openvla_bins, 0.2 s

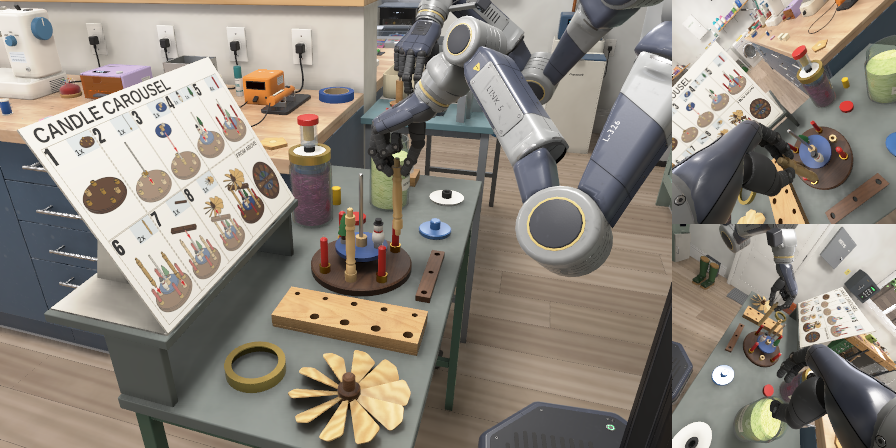R 177 -284 1152, -1 90 43, -54 35 -76, 33, tips 14 23 124, 24 71 125, 7 71 125, -10 40 66, -22 39 59. L 105 -95 918, 3 88 47, 90 18 -40, 9, tips 15 -35 124, 24 -60 125, 6 -59 125, -10 -42 56, -22 -42 51. Base. Camera 1380, -2 -88 -47

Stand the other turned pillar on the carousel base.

128 128 128 128 128 128 87 128 128 128 128 128 128 128 128 128 128 128 128 128 128 128 120 103 151 128 128 128 0 128 128 128 128 128 128 128 128 128 128 128 128 128 128 128 128 128 128
